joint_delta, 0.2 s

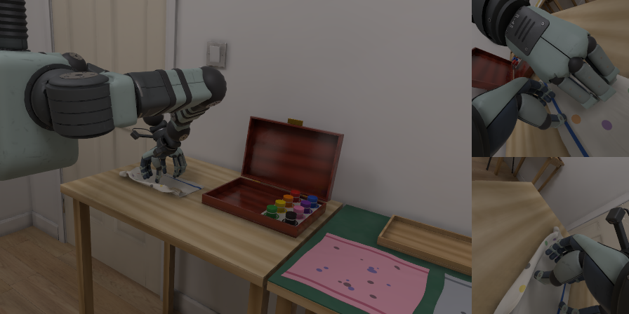R joints 97 8 58 81 23 -20 -100, 475 79 27, 1 0 -100, -7 100 0, 36, tips 13 15 105, 17 63 105, 3 64 106, -10 64 102. L joints 94 24 60 71 30 -32 -115, 554 76 26, 0 0 -100, -6 100 0, 36, tips 13 -15 104, 18 -64 105, 3 -64 105, -10 -64 102. Torso joints 692. Base. Camera -275 -797 470, 77 56 -30, 61 -79 8

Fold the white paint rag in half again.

R486493492487493501494501t500500500i500500500m500500500 L484498499492492506493499t500500500i500499500m500500500r500501500 T498
